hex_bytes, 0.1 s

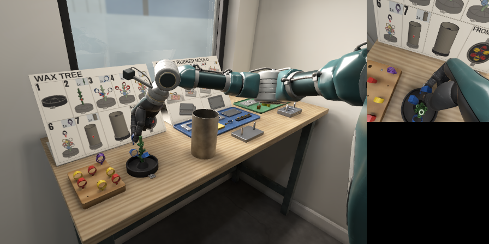R -146 323 595, -17 88 -45, -53 30 79, 0, tips 15 39 123, 17 50 124, 6 45 63, -10 42 56, -22 41 51. Camera 414, 1 41 91, 100 -2 0

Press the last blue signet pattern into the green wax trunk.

7697E07E988188480CFFF800800800800800800800800800800800800800800800
